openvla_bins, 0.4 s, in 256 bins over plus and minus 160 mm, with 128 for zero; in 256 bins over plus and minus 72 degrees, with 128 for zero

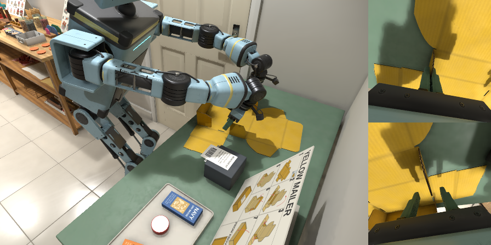R 193 4 1026, -35 61 71, -45 56 -70, 51. L 335 -109 1179, -6 75 66, -44 58 -69, 2. Base. Camera 715, 0 -77 -64

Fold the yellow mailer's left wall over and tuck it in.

128 128 128 128 128 128 117 123 125 128 122 135 119 0 128 128 128
